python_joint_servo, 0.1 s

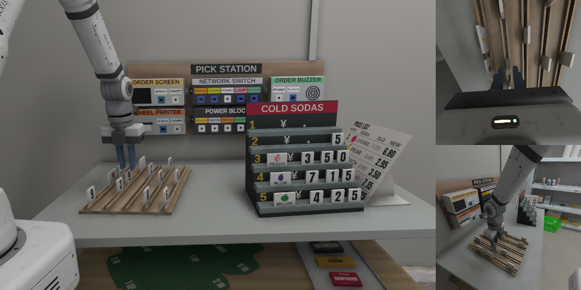R joints 2 30 117 1 27 -8, 549 -15 77, 10 1 -99, 8 -100 0, 19. Torso joints 494. Camera -226 -404 337, 96 15 -24, 15 -99 -1
arm.servo_j([0.034, 0.531, 2.040, 0.020, 0.469, -0.131])
arm.gripper.move(0.019)
torso.move(0.494)

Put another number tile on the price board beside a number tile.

arm.servo_j([0.033, 0.570, 2.047, 0.021, 0.423, -0.132])
